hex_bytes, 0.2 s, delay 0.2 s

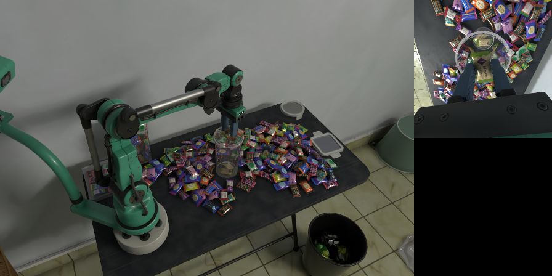R 58 609 619, 0 100 0, -66 0 75, 23. Camera 795, -1 72 69, 100 1 0

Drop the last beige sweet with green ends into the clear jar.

7FB7FA85080080080081A
